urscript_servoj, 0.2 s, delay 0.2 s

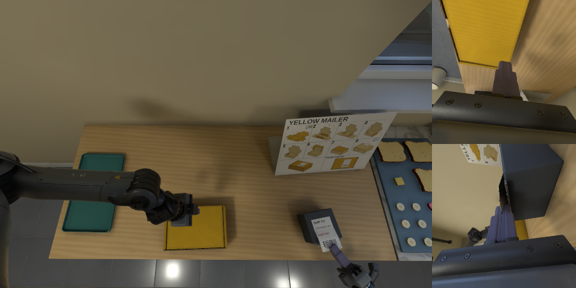R joints -31 30 -18 38 55 93 -21, 129 -436 925, 84 55 -1, 0 -1 -100, 0. L joints 66 39 -112 125 -47 -32 71, 254 73 1015, 0 -31 -95, 100 2 0, 0. Torso joints 737. Base. Head 0 69. Camera 216 0 1764, 36 0 -93, 0 -100 0
servoj([-0.5351, 0.5185, -0.3104, 0.6647, 0.9600, 1.6157, -0.3632]) # right
rq_move(254) # right
servoj([1.1555, 0.6880, -1.9602, 2.1802, -0.8165, -0.5566, 1.2473]) # left
rq_move(255) # left
set_torso([0.737])
set_base([0.000, 0.000, 0.0000])
set_head([0.0016, 1.2002])

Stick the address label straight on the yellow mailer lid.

servoj([-0.6879, 0.7228, -0.7595, 1.1526, 1.2036, 1.1243, -0.4787]) # right
rq_move(255) # right
servoj([1.1564, 0.6901, -1.9606, 2.1822, -0.8174, -0.5567, 1.2472]) # left
rq_move(254) # left
set_base([0.000, 0.000, 0.0006])
set_head([0.0037, 1.2000])
